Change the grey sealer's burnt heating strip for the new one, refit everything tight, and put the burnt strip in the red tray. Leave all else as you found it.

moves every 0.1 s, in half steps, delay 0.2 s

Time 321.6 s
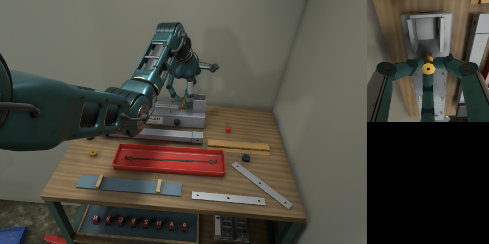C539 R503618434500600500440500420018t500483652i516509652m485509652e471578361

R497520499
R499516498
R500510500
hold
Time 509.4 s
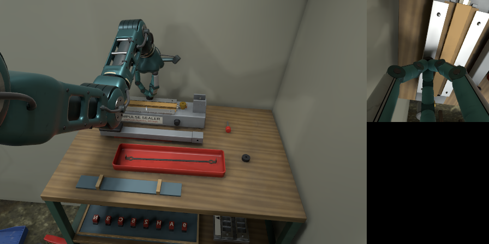C539 R474619444500600501461501408000t500492654i506504654m494504654e458578364

R497530499496622502500t500506497i494496497m506496497
R497524499496612502500t500508496i490494495m510494495
R497504499497568499500t500508496i490494495
R498490501497512499500
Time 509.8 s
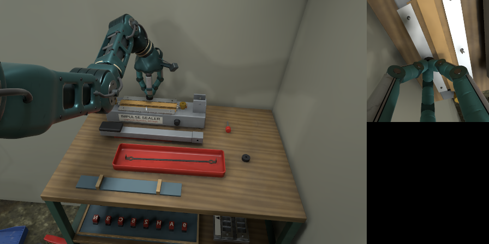C539 R474619444500600502412501453000t500493653i506504653m494504653e454571369

R498488501497446499500i491495495m509495495
R499492498499400498500t500507497
R501496493500380500500i491495495
R503496497502392499500i492495495m508495495
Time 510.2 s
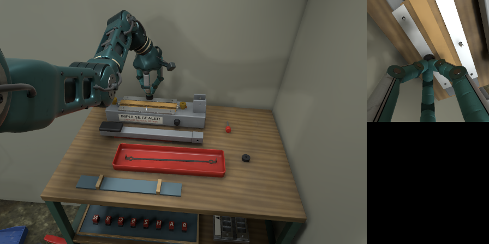C539 R474618444500600500416500446000t500493653i506504654m494504654e453569371

R503500503502436499500t500507497i492496496
hold
Rt500505498i494497497m506497497
hold
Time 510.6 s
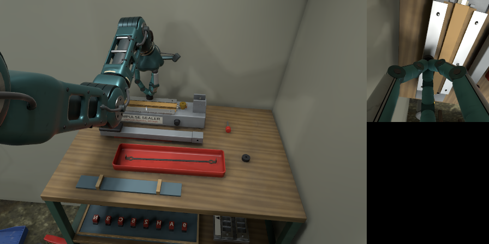C539 R474617444500600501462501407000t500493654i507504654m494504654e458577364

hold
Rt500504497i495497497m505497497
R501500497
hold
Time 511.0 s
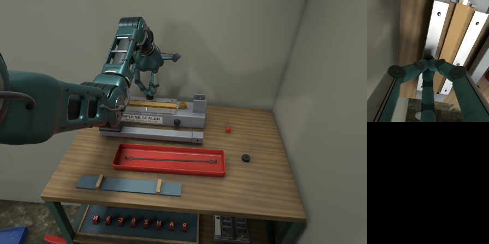C539 R474617444500600501462501408000t500492654i507504654m493504654e458577364

Rt500506497i493496496m507496496
hold
hold
R500520500
R500538500500508500500
